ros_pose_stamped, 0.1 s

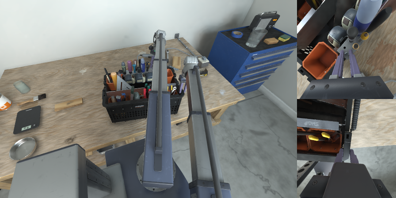R 415 588 240, 0 0 -100, 99 -17 0, 21. L 302 881 258, -32 -23 -92, -58 81 0, 15. Camera -15 75 934, 21 59 -78, 94 -33 0
right_pose: {position: {x: 0.4154, y: 0.5877, z: 0.2396}, orientation: {x: 0.765, y: 0.644, z: 0.000, w: 0.003}}
right_gripper: {position: 0.0210}
left_pose: {position: {x: 0.3018, y: 0.8807, z: 0.2578}, orientation: {x: 0.298, y: -0.933, z: 0.062, w: 0.190}}
left_gripper: {position: 0.0152}

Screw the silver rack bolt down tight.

right_pose: {position: {x: 0.4154, y: 0.5885, z: 0.2397}, orientation: {x: 0.765, y: 0.644, z: 0.000, w: 0.003}}
right_gripper: {position: 0.0180}
left_pose: {position: {x: 0.3019, y: 0.8806, z: 0.2583}, orientation: {x: 0.227, y: -0.953, z: 0.047, w: 0.194}}
left_gripper: {position: 0.0134}
